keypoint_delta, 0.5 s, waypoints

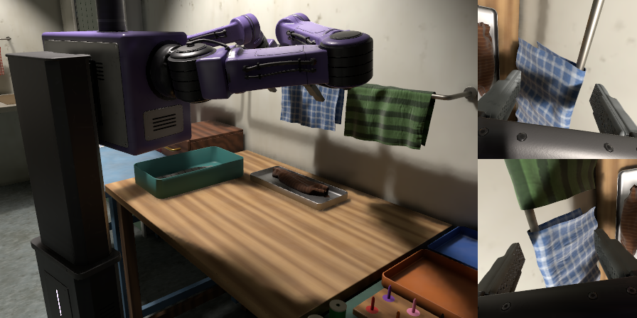R 255 174 1194, 55 71 43, -56 70 -43, 92. L 132 172 1350, 55 71 43, 56 -70 43, 92. Base. Camera 536, 0 32 95, 100 1 0

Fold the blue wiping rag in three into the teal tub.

R529533523501498500502499501 L529532522500498500501499501
